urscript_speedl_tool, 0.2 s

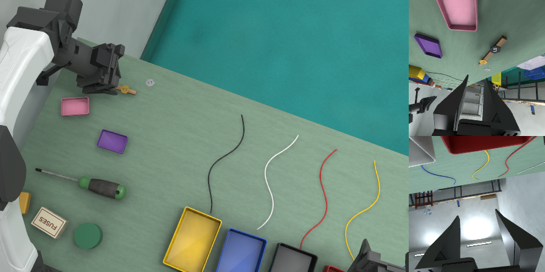R 323 852 0, 29 38 88, -95 3 30, 75. L -193 913 343, 64 76 -10, 13 2 99, 35. Camera 975, 0 97 24, 100 0 0

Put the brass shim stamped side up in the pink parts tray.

speedl(in_tool([0.000, 0.000, 0.000, 0.00, 0.00, 0.00]), a=5) # right
rq_move(0) # right
speedl(in_tool([0.020, 0.010, 0.012, 0.12, 0.05, 0.61]), a=5) # left
rq_move(136) # left
